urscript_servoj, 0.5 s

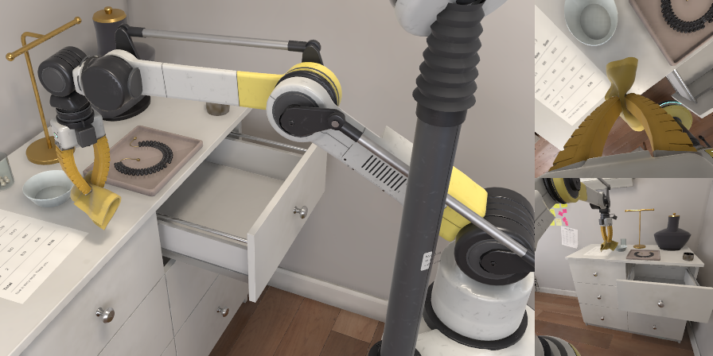R joints -50 60 93 0 90 33, 527 587 933, 0 -1 -100, 28 -96 1, 6. Torso joints 27. Camera -542 606 1680, 76 -29 -58, -36 -93 -1
servoj([-0.8682, 1.0508, 1.6195, -0.0017, 1.5768, 0.5823])
rq_move(241)
set_torso([0.027])

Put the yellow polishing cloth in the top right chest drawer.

servoj([-0.7195, 0.8426, 1.8126, -0.0006, 1.5790, 0.2556])
rq_move(255)
